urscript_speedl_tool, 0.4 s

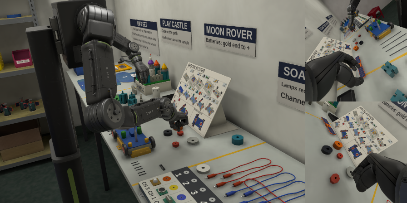R 62 559 1126, 11 99 12, 62 -17 77, 0, tips 18 38 67, 15 40 104, 5 36 63, -8 34 56, -19 32 50. L -108 470 1607, 0 100 0, -53 0 85, 26, tips 12 -20 104, 20 -58 105, 5 -58 105, -8 -34 55, -18 -33 50. Base. Camera 1451, -3 35 94, 100 9 0

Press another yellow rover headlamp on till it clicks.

speedl(in_tool([0.175, -0.131, -0.040, -0.15, 0.10, -0.44]), a=5) # right
rq_move(255) # right
set_thumb([0.000, 0.000, 0.000]) # right
set_index([0.000, 0.000, 0.000]) # right
set_middle([0.000, 0.000, 0.000]) # right
set_ring([0.000, 0.000, 0.000]) # right
set_little([0.000, 0.000, 0.000]) # right
speedl(in_tool([-0.001, 0.000, 0.000, 0.00, 0.00, 0.00]), a=5) # left
rq_move(174) # left
set_thumb([0.000, 0.000, 0.000]) # left
set_index([0.000, 0.000, 0.000]) # left
set_middle([0.000, 0.000, 0.000]) # left
set_ring([0.000, 0.000, 0.000]) # left
set_little([0.000, 0.000, 0.000]) # left
set_base([0.000, 0.000, 0.000])
